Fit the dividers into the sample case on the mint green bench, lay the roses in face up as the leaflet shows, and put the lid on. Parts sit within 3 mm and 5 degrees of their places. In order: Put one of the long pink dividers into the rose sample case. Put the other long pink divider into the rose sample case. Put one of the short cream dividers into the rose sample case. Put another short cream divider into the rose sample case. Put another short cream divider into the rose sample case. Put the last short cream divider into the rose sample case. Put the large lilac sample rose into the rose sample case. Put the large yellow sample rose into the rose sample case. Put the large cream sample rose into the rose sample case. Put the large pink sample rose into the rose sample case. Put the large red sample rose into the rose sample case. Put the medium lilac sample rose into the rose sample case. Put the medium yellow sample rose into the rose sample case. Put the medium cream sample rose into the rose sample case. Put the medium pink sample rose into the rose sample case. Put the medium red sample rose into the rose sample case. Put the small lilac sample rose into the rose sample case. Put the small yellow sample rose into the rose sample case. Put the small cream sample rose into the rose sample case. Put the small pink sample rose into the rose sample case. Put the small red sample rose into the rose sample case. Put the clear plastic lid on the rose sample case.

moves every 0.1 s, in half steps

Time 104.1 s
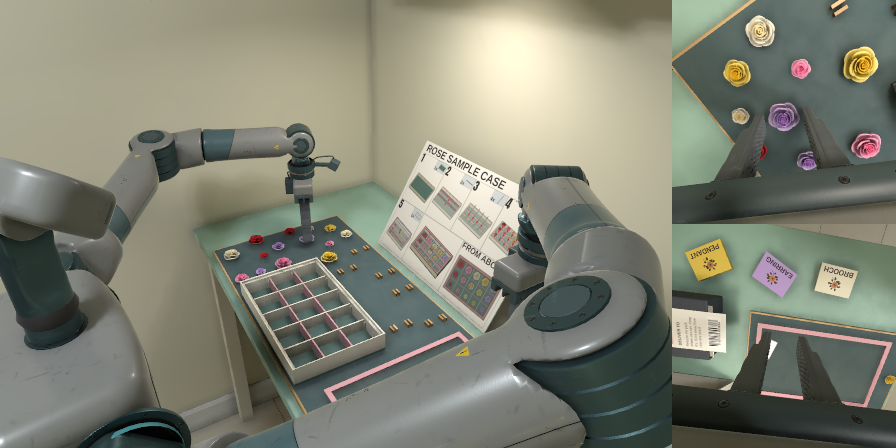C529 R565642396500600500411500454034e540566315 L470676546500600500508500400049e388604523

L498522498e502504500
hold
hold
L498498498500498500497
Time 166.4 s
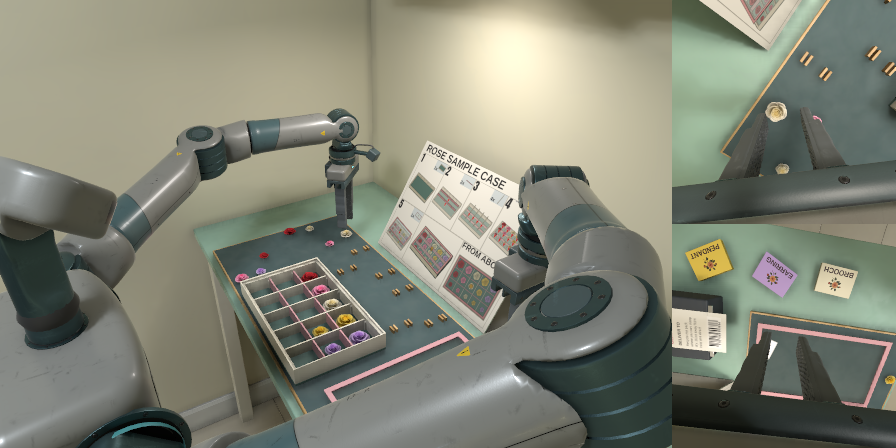C529 R565642396500600500411500454034e540566315 L496667548499600499469498405043e418600515

L503532522
hold
hold
L500498498
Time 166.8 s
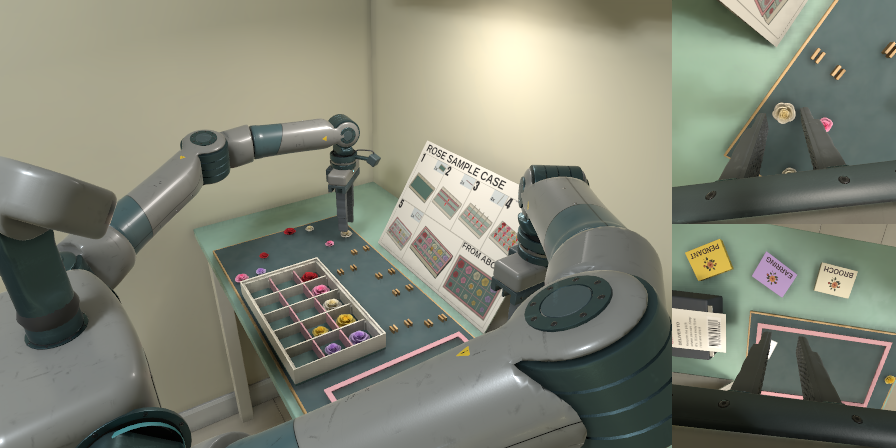C529 R565642396500600500411500454034e540566314 L497672551500600500469500405043e419603515

hold
hold
L498510498e508502497
L498524498
L498532498
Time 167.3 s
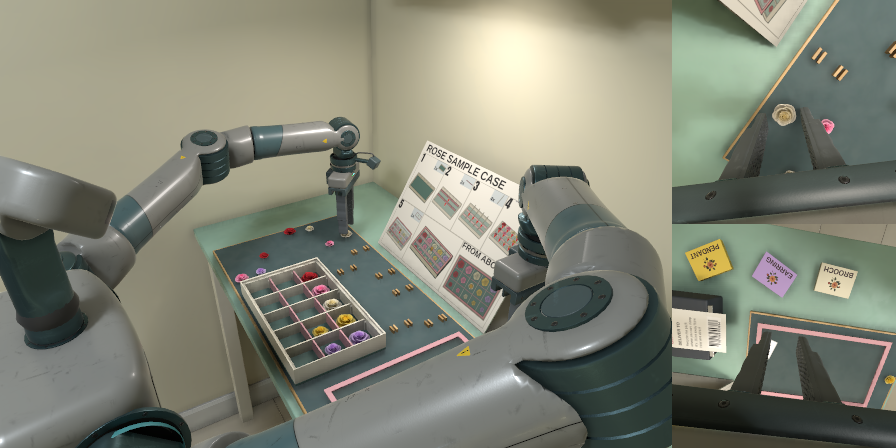C529 R565642396500600500411500454034e540566314 L497673551500600500469500405043e419603515

L498532498
L496524499
L498514498
L498506498
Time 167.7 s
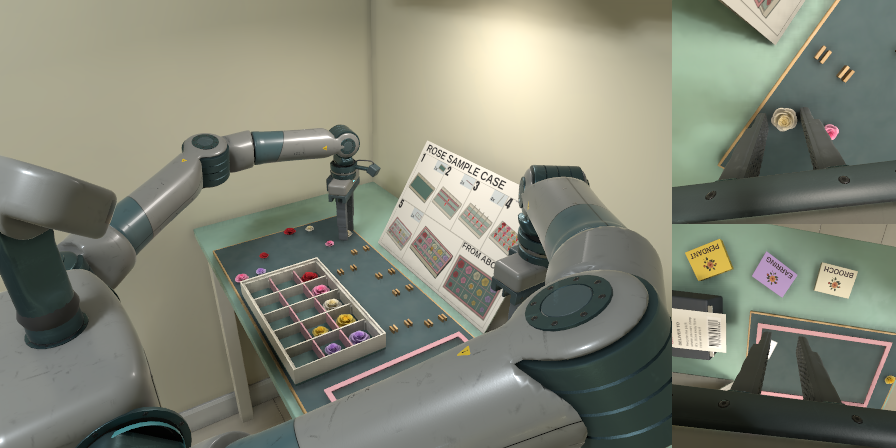C529 R565642396500600500411500454034e540566315 L497679551500600500469500405043e419605516

hold
hold
L498496498500500500484
hold
hold
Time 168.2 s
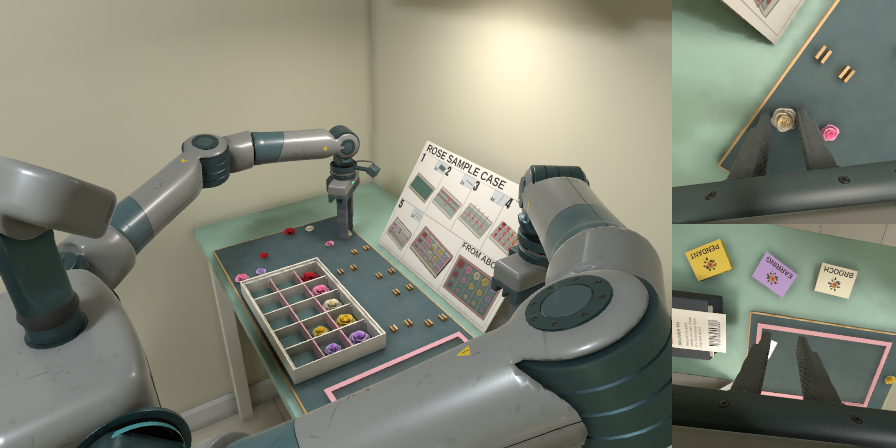C529 R565642396500600500411500454034e540566314 L497679551500600500469500405032e419605516

hold
L500494498
L500474498500500500492
L497450494
L495426481
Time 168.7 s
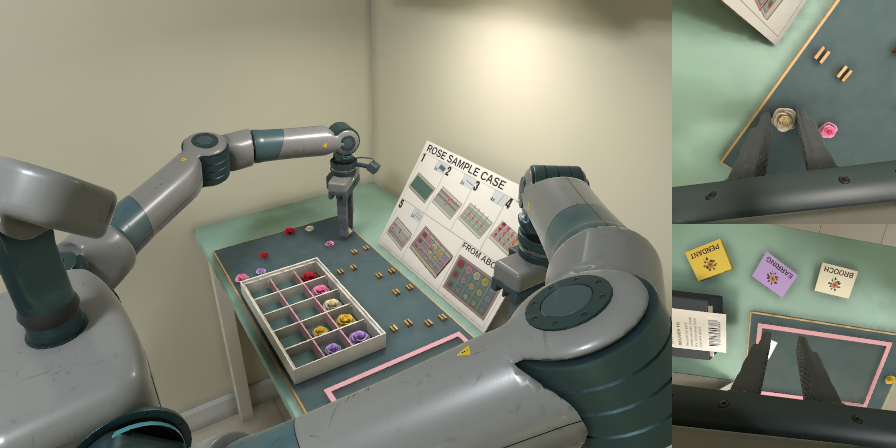C529 R565642396500600500411500454034e540566314 L497675551500600500469500405032e419604516

L488418459
L481436426
L472464395
L468486375
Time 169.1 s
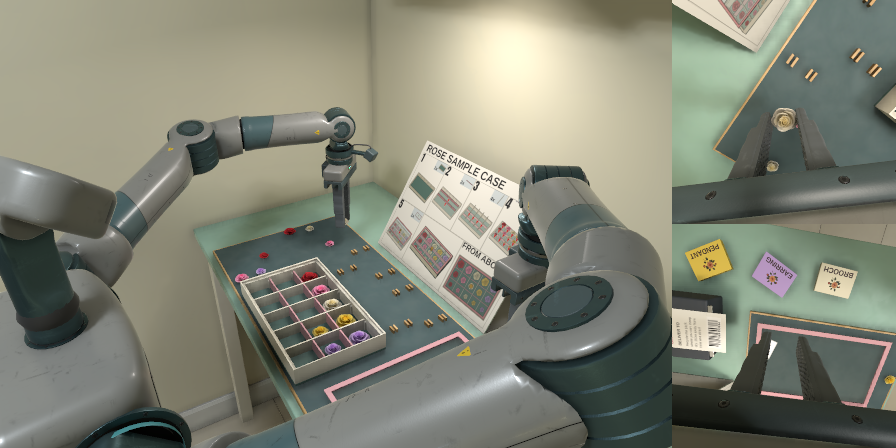C529 R565642396500600500411500454034e540566315 L494664541500600501469501405032e412597517

L466496367e449478508
L466498364
L465500362
L466498364
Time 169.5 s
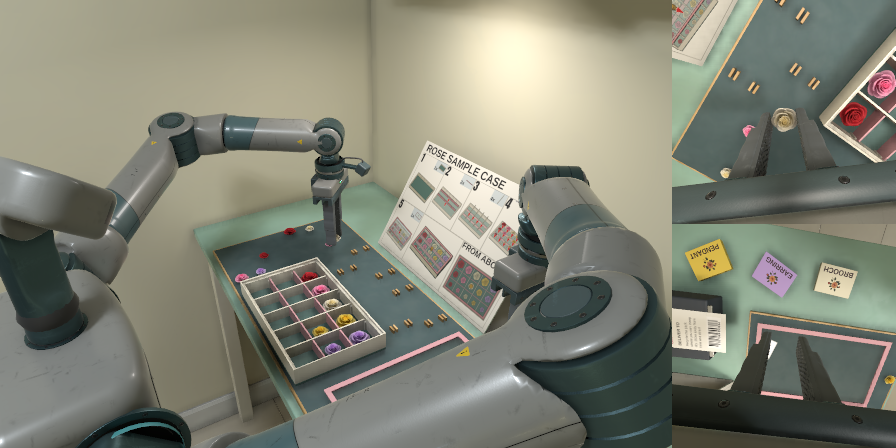C529 R565642396500600500411500454034e540566315 L489664518500600501469501405032e403593518

L464500366
L466498366
L466500364e503480493
L466500364e513478490
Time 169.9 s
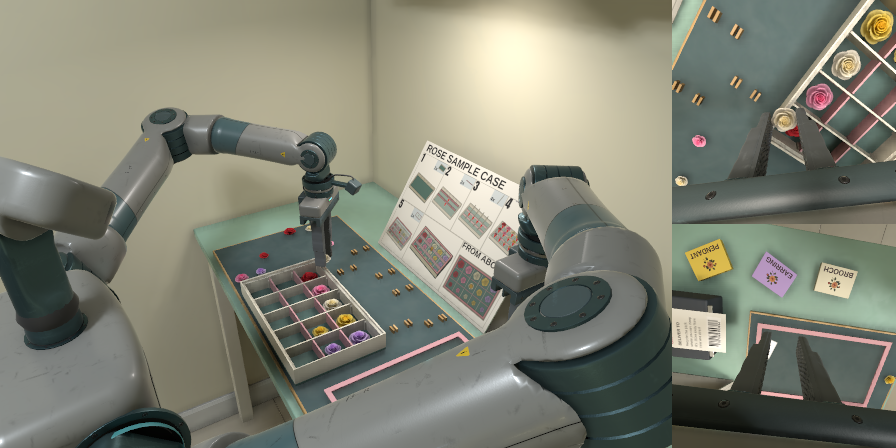C529 R565642396500600500411500454034e540566315 L483664498500600501469501405032e401590518

L466500364498500500500e520476487
L466502366e528480486
L467506373e536482485
L475518401e535492489
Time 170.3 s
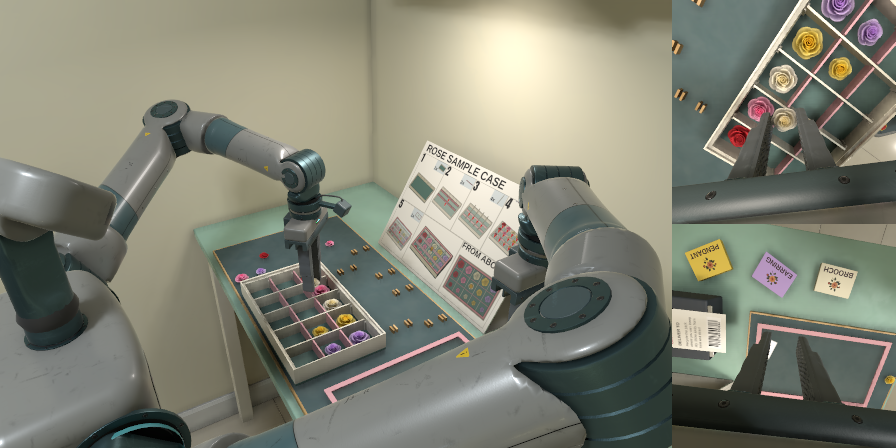C529 R565642396500600500411500454034e540566315 L477664472500600501469501405032e405585515

L482530432
L491528463
hold
hold
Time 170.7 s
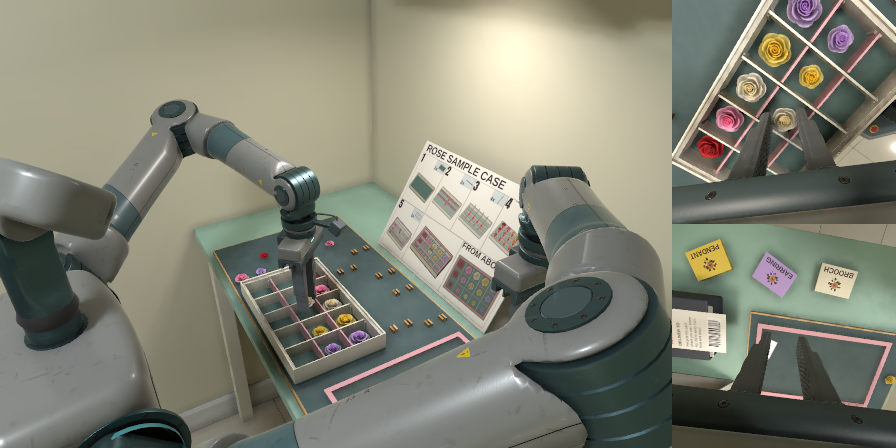C529 R565642396500600500411500454034e540566315 L475669464500600500469500405032e408586514

hold
hold
hold
L500506498
L500514498
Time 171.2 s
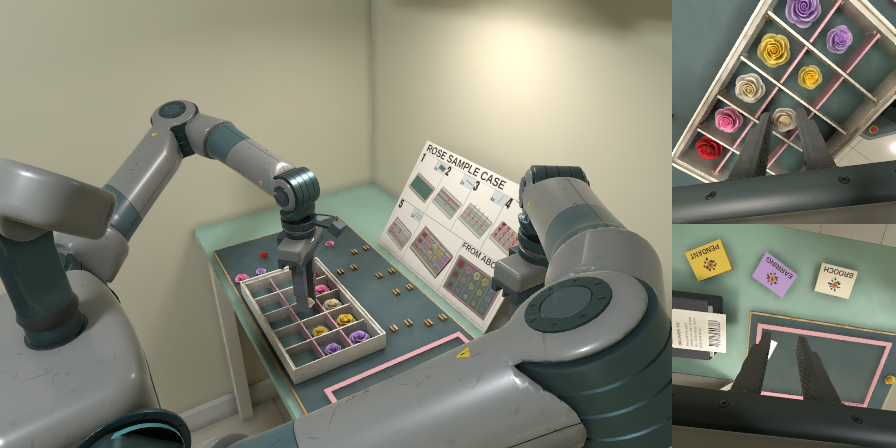C529 R565642396500600500411500454034e540566315 L475669464500600500469500405032e409586514

L500520498
L500520500
L498514500
hold
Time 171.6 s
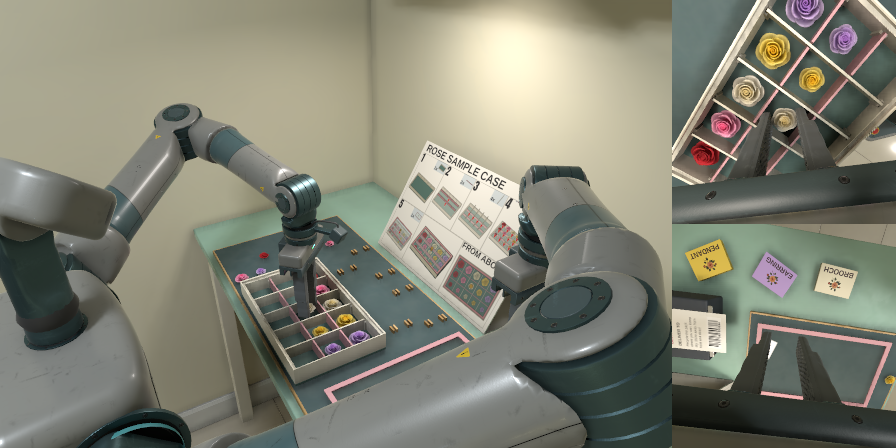C529 R565642396500600500411500454034e540566315 L475673464500600500469500405032e410588515

hold
hold
L498514498500498498500
L498526498
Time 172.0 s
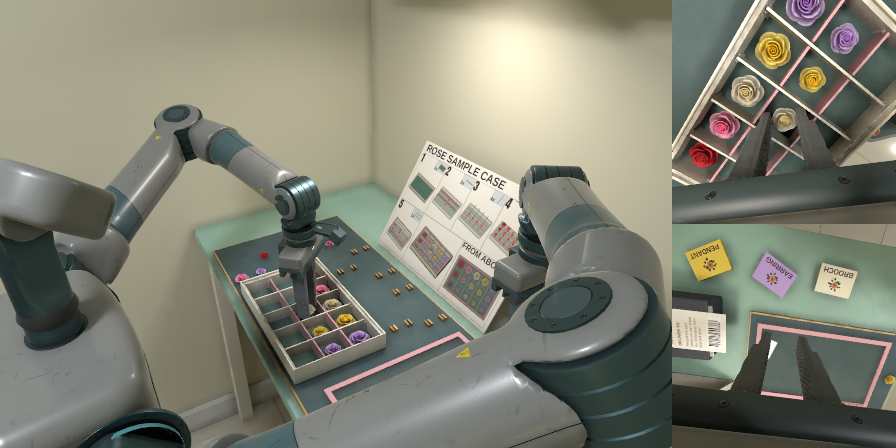C529 R565642396500600500411500454034e540566315 L475673464500600500469500405032e409588515

L498528498
L498518498
hold
L498502498500500500510
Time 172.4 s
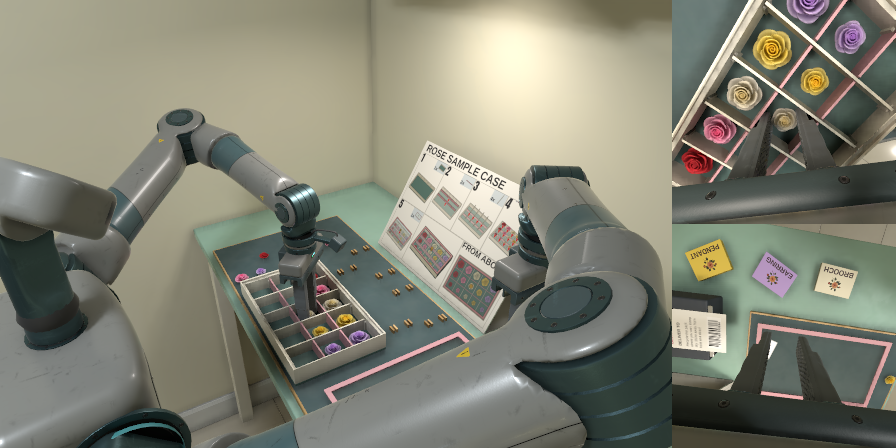C529 R565642396500600500411500454034e540566315 L475677464501600500470500405032e410591515

L498500498500500500503
L500496498
L500486498
L500470500
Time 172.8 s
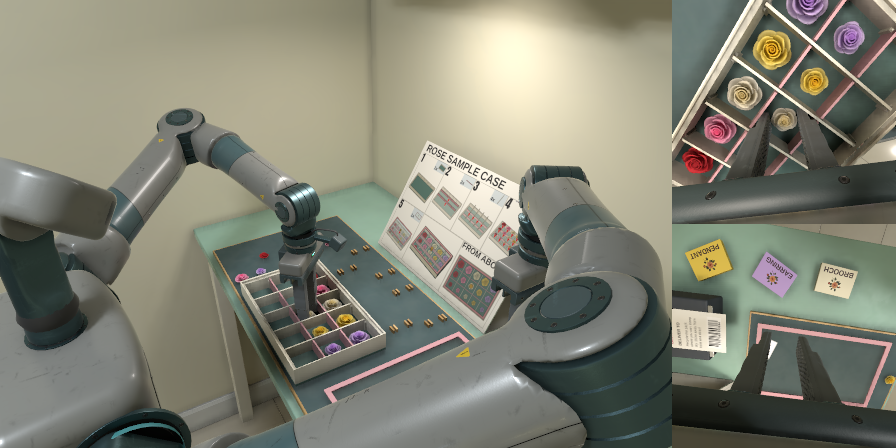C529 R565642396500600500411500454034e540566315 L475676463500600500470500405035e410590515

L498456500
L494446503e487470494
L471448522
L446454548
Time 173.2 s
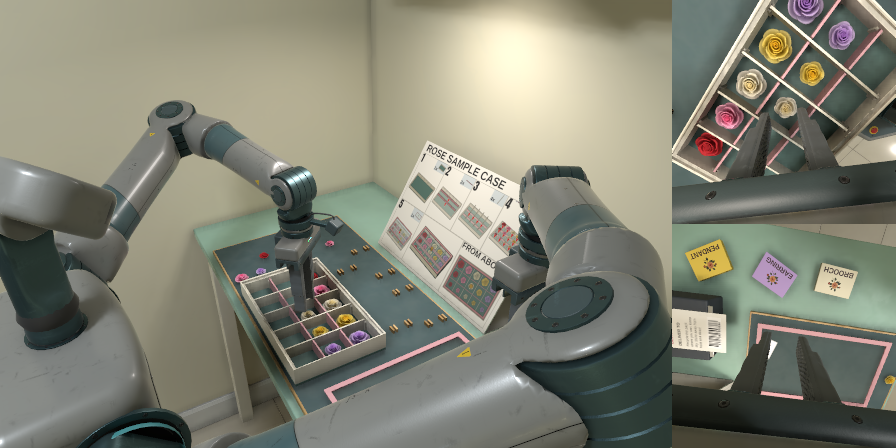C529 R565642396500600500411500454034e540566315 L473668466501600500470500405035e406586515

L421470570
L407484582
L400496588e367530519
L398498590500500502508
